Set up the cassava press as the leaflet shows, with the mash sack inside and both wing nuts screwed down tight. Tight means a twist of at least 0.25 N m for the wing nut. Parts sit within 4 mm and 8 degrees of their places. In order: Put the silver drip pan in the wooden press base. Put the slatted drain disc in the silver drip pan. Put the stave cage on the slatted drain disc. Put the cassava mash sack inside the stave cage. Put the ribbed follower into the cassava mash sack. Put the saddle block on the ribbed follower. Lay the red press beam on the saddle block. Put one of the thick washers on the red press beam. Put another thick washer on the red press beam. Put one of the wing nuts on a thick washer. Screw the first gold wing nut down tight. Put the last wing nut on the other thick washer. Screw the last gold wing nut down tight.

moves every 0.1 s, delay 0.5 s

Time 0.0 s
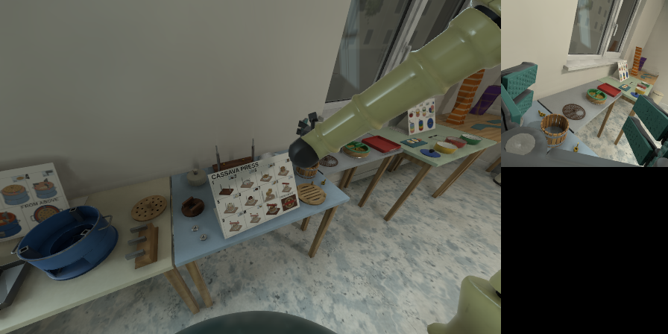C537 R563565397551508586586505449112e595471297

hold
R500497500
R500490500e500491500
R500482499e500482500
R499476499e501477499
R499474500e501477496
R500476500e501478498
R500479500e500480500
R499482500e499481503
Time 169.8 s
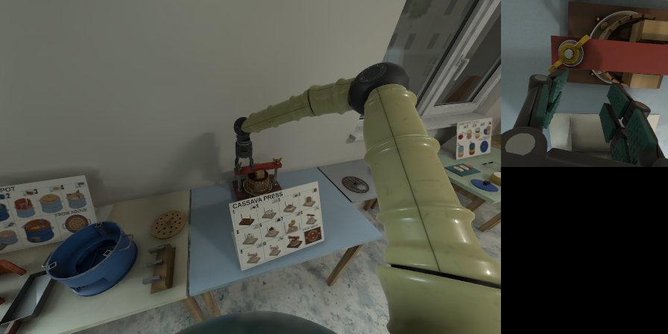C537 R485632427497600502600503507055e571524356

R497506499501463500500
R499501499501459500500
R500500500500476500500
hold
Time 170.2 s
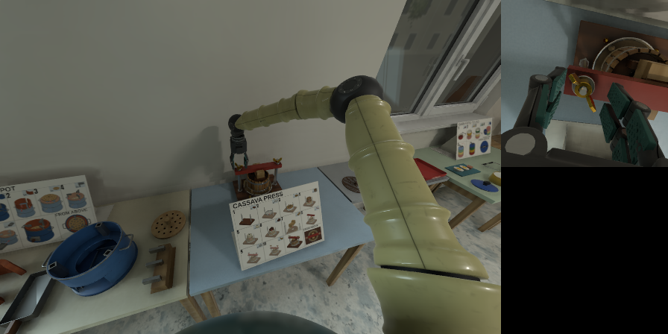C537 R479632436497600501598503520056e564531360

hold
R501500498500500500460
R503500497500500500460
R503500498500500500460
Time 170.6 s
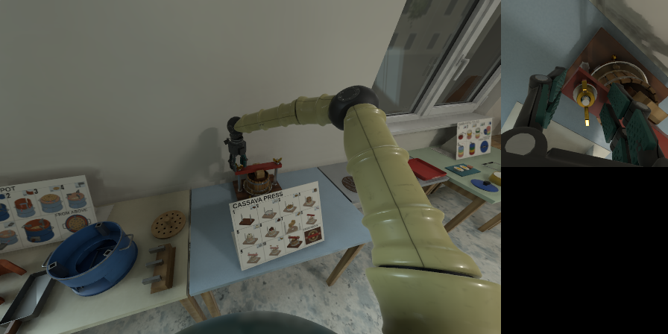C537 R478635436497600501577501564056e565536362

R501499499500504500472
R500500499500521500500
R500499498500539500500
R501499498499548500500e487484495
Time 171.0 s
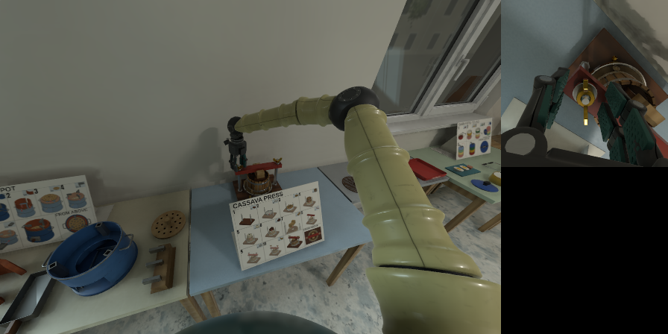C537 R478635436497600501575501566040e566537362

R501499498499550500500
R501499498500551500500
R501499498500550500500
R502499498499549500500
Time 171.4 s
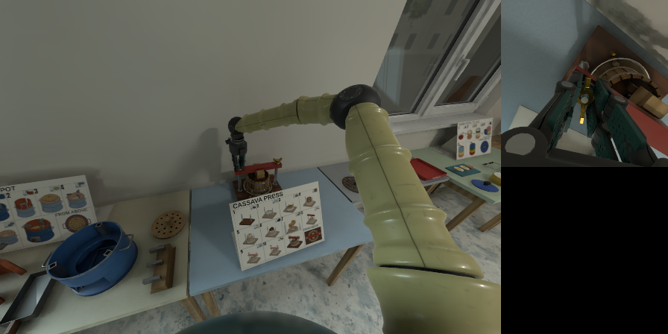C537 R479635436497600502588502548017e566536362

R502499498499547500500
R502499498499530500500e489489495
R502499498500512500500
hold
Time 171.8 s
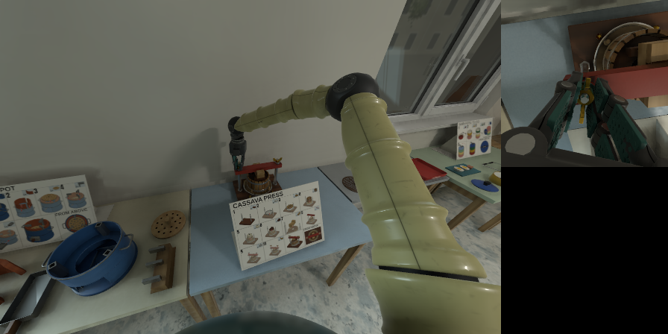C537 R479635436497600502597504476017e560529360

hold
R502499498500503499540
R502499498500503499540
R502499498500502499540
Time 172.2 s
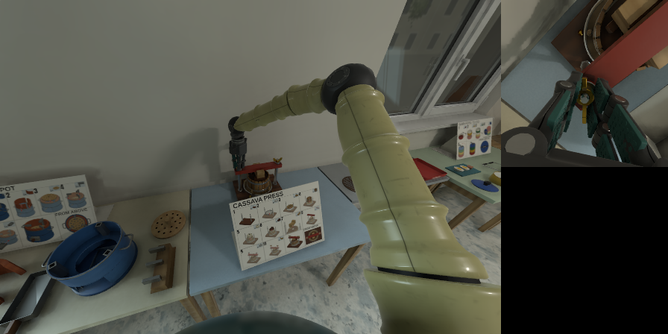C537 R479635436496600502574504432018e555524358

R500499500500501500534
hold
R500500500
R500498499
R499490500500499500500
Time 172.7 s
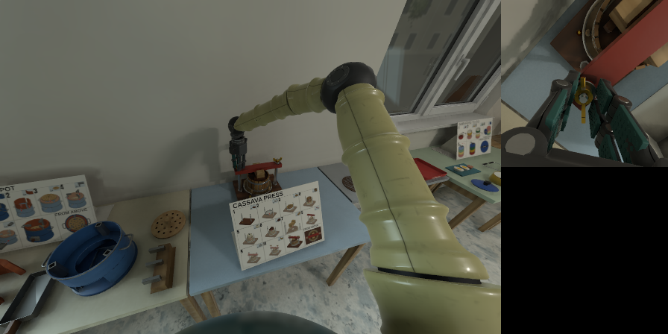C537 R479634436497600502572504430034e555523357

R497480501500498501500
R498469501
R499463501
R499462500
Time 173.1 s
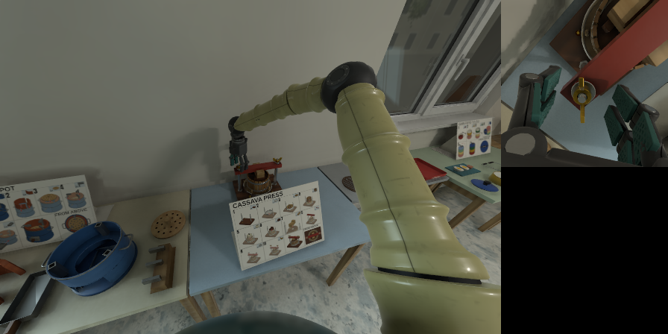C537 R479634436497600502571504430068e555523357

R499463500
R500465500
R500471500
R500483500
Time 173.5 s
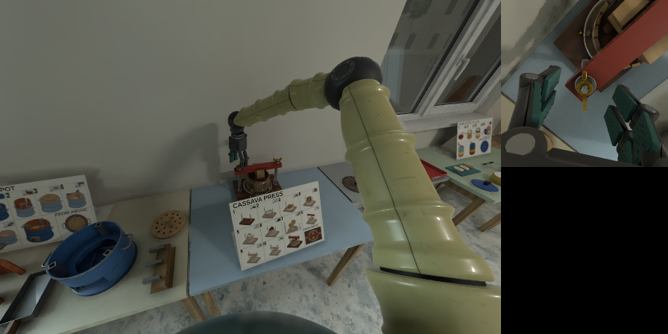C537 R478626436496600502572504431068e556520356

R500495500
hold
hold
hold
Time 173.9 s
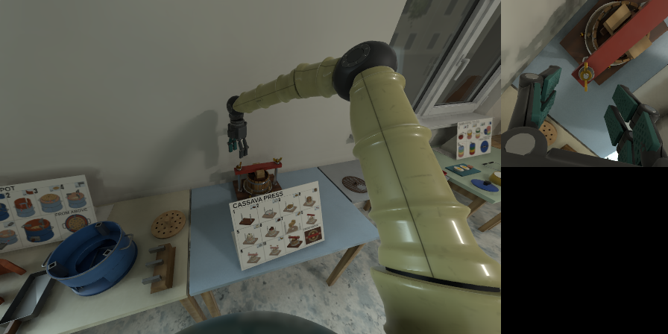C537 R478610436496600502573505431068e558513352

hold
hold
hold
hold
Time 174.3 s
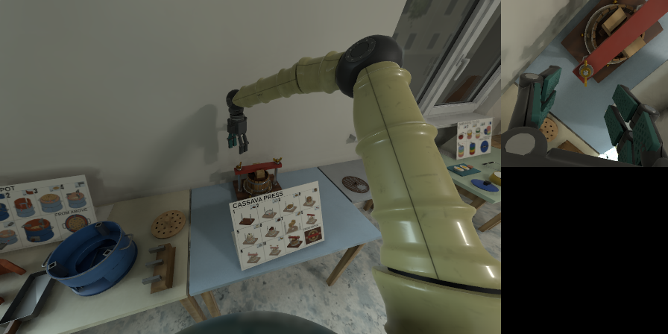C537 R478606436496600502573504431068e558512351

hold
hold
hold
hold
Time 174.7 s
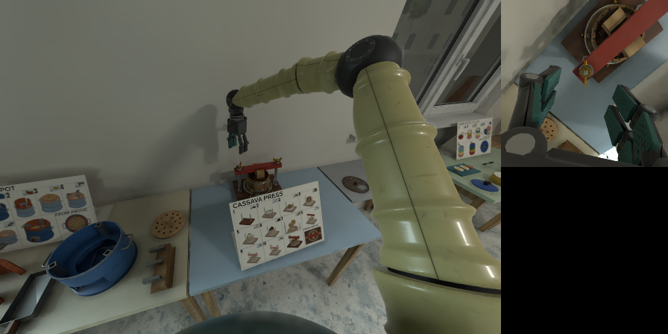C537 R478606436496600502573504431068e558512351

hold
hold
hold
hold
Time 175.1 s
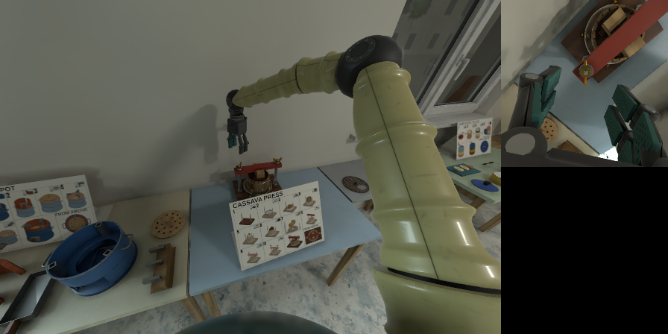C537 R478606436496600502573504431068e558512351

done
